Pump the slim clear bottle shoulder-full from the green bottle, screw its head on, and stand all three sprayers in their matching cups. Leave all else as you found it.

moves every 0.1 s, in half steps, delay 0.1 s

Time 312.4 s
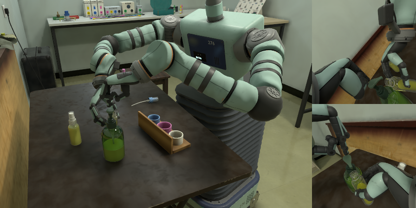C526 R465596422560569459428524436025t511519604i518556606m503557606e448564530 L467577409467594494592534517000t518463568i514460605m505463563e570571398

hold
hold
hold
hold
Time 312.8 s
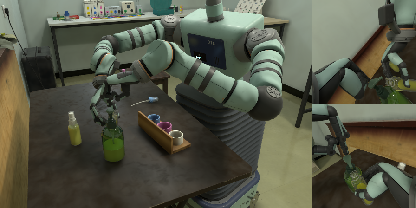C526 R465596422560569459428524436025t511519604i518556606m503557606e448564530 L467577409467594494593534517000t518463568i514460605m505463563e570571398

R500496500 L501510502
R499496498 L500524500
L500526500
R500496500 L500526500
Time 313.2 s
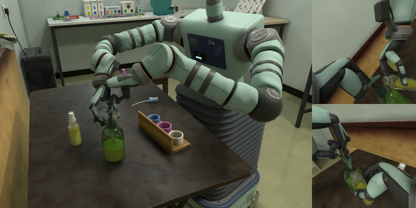C526 R464596422560569459428524435025t511519604i518556606m503557606e448564530 L467579409466594494592534517000t518463568i514460605m505463563e571573399

L497528500
R497500500 L497522500
R498500501 L500502500
R502498503 L502484503
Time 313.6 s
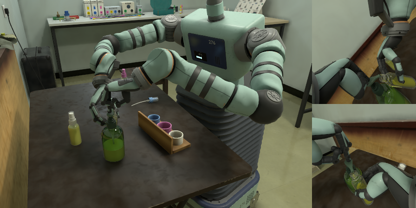C526 R464596422560569459428524435025t511519604i518556606m503557606e448564529 L467582409466594494592535517000t518463568i514460605m505463563e571574399

L503476505
R502496503 L503478505
L501494502
R501494502 L499514498
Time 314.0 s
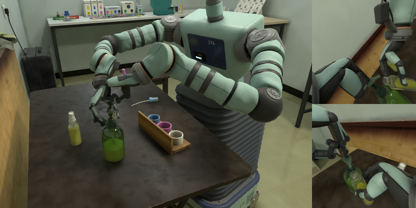C526 R464596422560569459428524436025t511519604i518556606m503557606e448564530 L467578410467594494593534517000t518463568i514460605m505463563e570571398

R500496500 L499522498
L500526500
L497528500
L497522500
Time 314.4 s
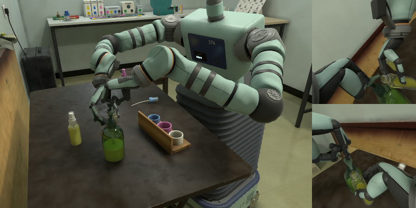C526 R465596422560569459428524435025t511519604i518556606m503557606e448564530 L467581409466594494592535517000t518463568i514459605m505463563e571574399

L500502500
R502498503 L502484503
L503476505
R502496503 L503480505
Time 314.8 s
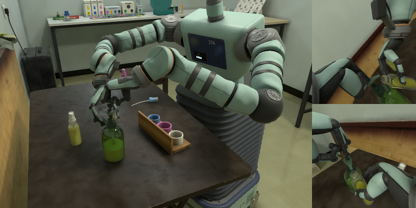C526 R465596422560569459428524436025t511519604i518556606m503557606e448564530 L467579410466594494592534517000t518463568i514459605m505463563e570572399

L501494502
R501494502 L499512498
R500496500 L499522498
L500528500
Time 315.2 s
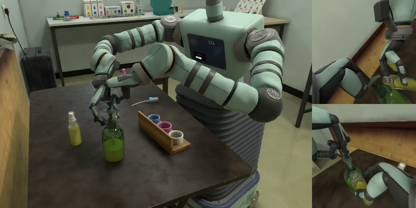C526 R464596422560569459428524435025t511519604i518556606m503557606e448564530 L467579409466594494592534517000t518463568i514460605m505463563e571573399

R499500498 L497530500
hold
R498500501 L500502500
R502498503 L502484503
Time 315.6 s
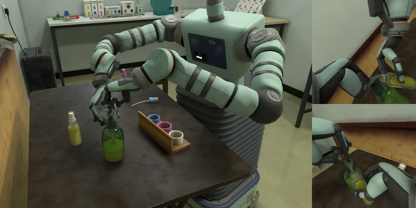C526 R464596422560569459428524435025t511519604i518556606m503557606e448564529 L467581409466594494592535517000t518463568i514460605m505463563e571573399

R503496505 L503476505
L503478505
R501496502 L501494502
L499514498
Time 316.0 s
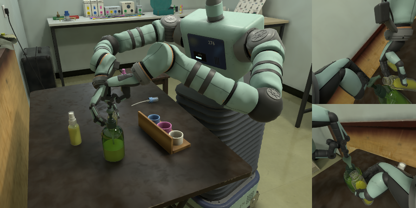C526 R464596422560569459428524436025t511519604i518556606m503557606e448564530 L467578410467594494593534517000t518463568i514460605m505463563e570571398

R500496500 L499524498
L500526500
L499528498
L496522498
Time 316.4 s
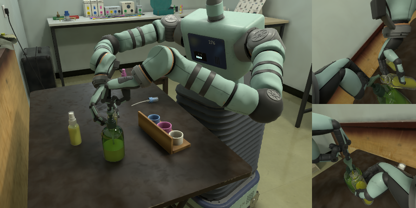C526 R464596422560569459428524435025t511519604i518556606m503557606e448564530 L467581410466594494592535517000t518463568i514459605m505463563e571574399

R500500500 L500502500
R502498503 L504484502
L505476504
R502496503 L502480503
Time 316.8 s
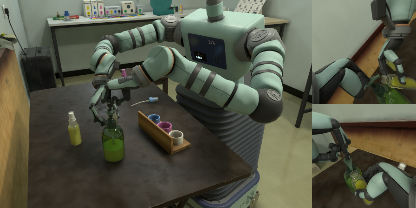C526 R464596422560569459428524435025t511519604i518556606m503557606e448564530 L467579410466594494592535517000t518463568i514459605m505463563e571573399

L500494503
R501496502 L500514500
R500496500 L499522498
L499526498
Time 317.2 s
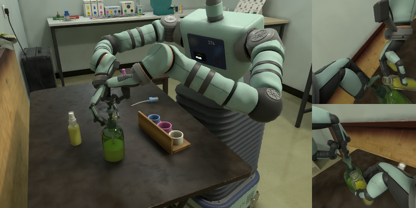C526 R464596422560569459428524435025t511519604i518556606m503557606e448564530 L467579410466594494592534517000t518463568i514459605m505463563e571573399

R499500498 L499528498
hold
R500500500 L500492500
R502498503 L501464502
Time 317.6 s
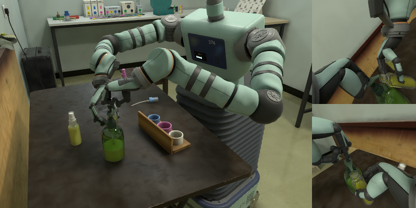C526 R464596422560569459428524435025t511519604i518556606m503557606e448564529 L467581410466594494592535517000t518463568i514459605m505463563e571573399

L501470502
hold
hold
hold
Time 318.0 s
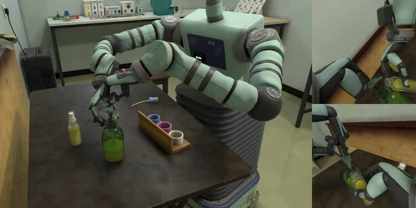C526 R464596422560569459428524436025t511519604i518556606m503557606e448564530 L467577409467594494593534517000t518463568i514460605m505463563e570571398

hold
hold
hold
hold
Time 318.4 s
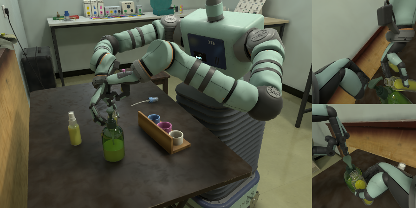C526 R464596422560569459428524436025t511519604i518556606m503557606e448564530 L467577410467594494592534517000t518463568i514460605m505463563e570571398

R501496502 L501510502
R500496500 L500524500
L500526500
L500526500
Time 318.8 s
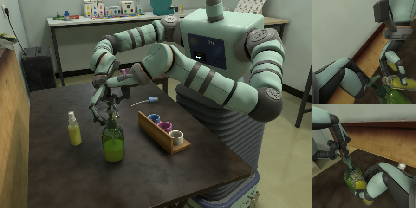C526 R464596422560569459428524435025t511519604i518556606m503557606e448563530 L467579409466594494592534517000t518463568i514460605m505463563e571573399

R500500500 L497528500
hold
L500502500
R502498503 L502482503
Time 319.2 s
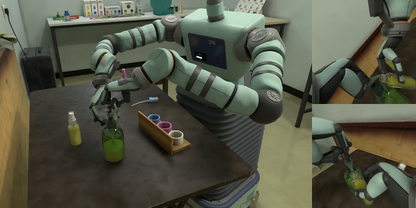C526 R464596422560569459428524435025t511519604i518556606m503557606e448564529 L467581409466594494592535517000t518463568i514460605m505463563e571574399

L503476505
R502496503 L503480505
R501494502 L501494502
R501494502 L500512500
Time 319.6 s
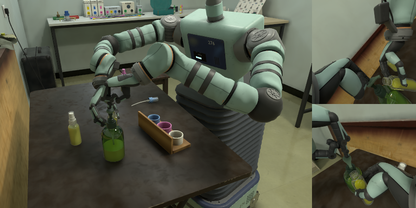C526 R464596422560569459428524436025t511519604i518556606m503557606e448564530 L467578410467594494592534517000t518463568i514460605m505463563e570571398

R501496502 L499522498
R500498500 L499526498
L497528500
L497522500
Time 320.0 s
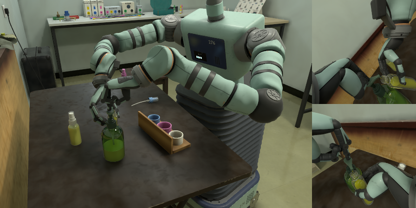C526 R465596422560569459428524435025t511519604i518556606m503557606e448564529 L467581410466594494592535517000t518463568i514460605m505463563e571574399

L500502500
R502498503 L504484502
R503496505 L505476504
L502478503
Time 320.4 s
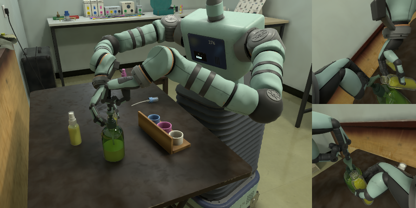C526 R465596422560569459428524436025t511519604i518556606m503557606e448564530 L467579410466594494592534517000t518463568i514459605m505463563e571572399

R501494502 L501494502
R500494500 L500514500
L497524500
L497526500
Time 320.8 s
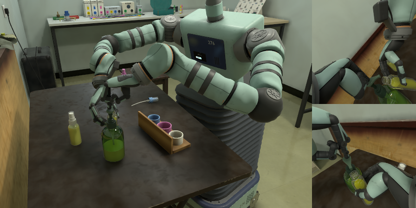C526 R464596422560569459428524435025t511519604i518556606m503557606e448563530 L467579410466594494592534517000t518463568i514460605m505463563e571573399

L497528500
R497500500
R500500500 L501502502
R502498503 L502484503
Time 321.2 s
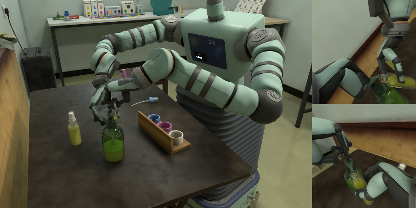C526 R464596422560569459428524435025t511519604i518556606m503557606e448564529 L467581410466594494592535517000t518463568i514460605m505463563e571573399

L503476505
R502496503 L503478505
L501494502
R501494502 L499514498
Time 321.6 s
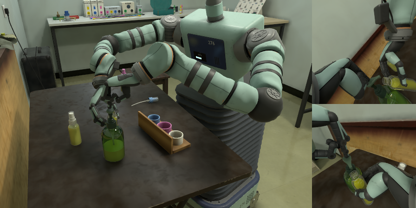C526 R464596422560569459428524436025t511519604i518556606m503557606e448564530 L467578410467594494592534517000t518463568i514460605m505463563e570571398

R500496500 L499524498
R500498500 L500526500
L497528500
R497500500 L496522498
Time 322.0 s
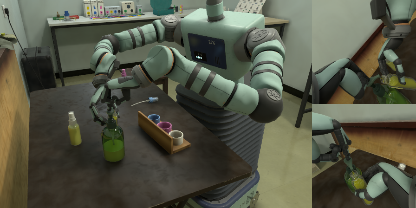C526 R465596422560569459428524435025t511519604i518556606m503557606e448564529 L467581410466594494592535517000t518463568i514459605m505463563e571574399

R500498500 L500502500
R502498503 L504482502
L505476504
R502496503 L503480505
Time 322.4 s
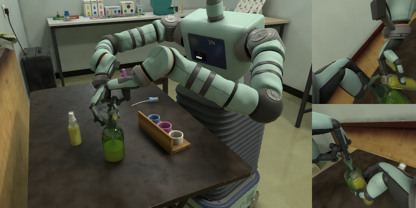C526 R464596422560569459428524436025t511519604i518556606m503557606e448564530 L467579410466594494592534517000t518463568i514459605m505463563e571572398

L500494503
R501494502 L497514500
R500496500 L499524498
R500498500 L500526500
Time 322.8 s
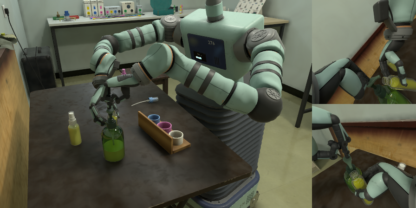C526 R464596422560569459428524435025t511519604i518556606m503557606e448563530 L467579410466594494592534517000t518463568i514460605m505463563e570573399

L499528498
hold
L500490500
R501498502 L501464502
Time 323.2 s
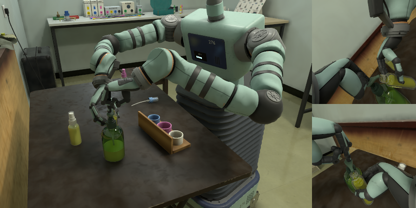C526 R464596422560569459428524435025t511519604i518556606m503557606e448564529 L467581410466594494592535517000t518463568i514459605m505463563e571573399

L501470502
hold
L505492504
hold
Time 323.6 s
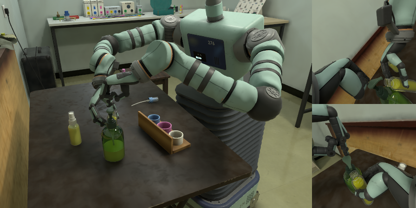C526 R464596421560569459428524436025t511519604i518556606m503557606e448564530 L467577410467594494593534517000t518463568i514460605m505463563e570571398

hold
hold
hold
hold
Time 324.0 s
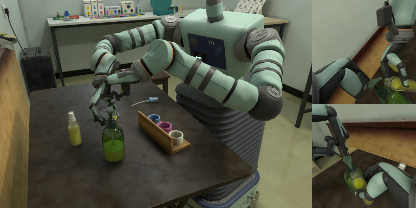C526 R464596422560569459428524436025t511519604i518556606m503557606e448563530 L467577410467594494592534517000t518463568i514460605m505463563e570570398

L501510502e496516508
R501498502 L500524500
L499526498
R500498500 L500526500
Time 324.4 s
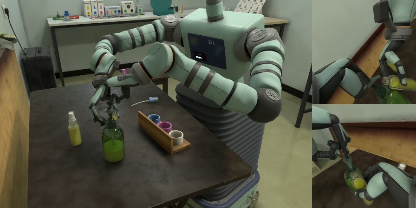C526 R464596422560569459428524435025t511519604i518556606m503557606e448563530 L467579410466594494592534517000t518463568i514460605m505463563e570573399

L497526500
L497520500
R500498500 L500502500
R502498503 L502484503
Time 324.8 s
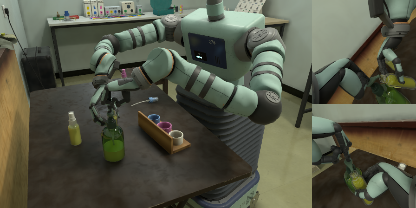C526 R464596422560569459428524435025t511519604i518556606m503557606e449564529 L467581410466594494592535517000t518463568i514460605m505463563e571574400

R503496505 L503476505
L503478505
R501494502 L501494502
R501494502 L499512498
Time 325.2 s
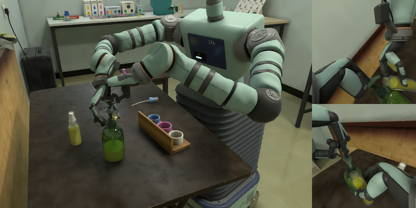C526 R464596422560569459428524436025t511519604i518556606m503557606e448563530 L467578410467594494592534517000t518463568i514460605m505463563e570572399

R500496500 L499522498
L500526500
L499528498
hold
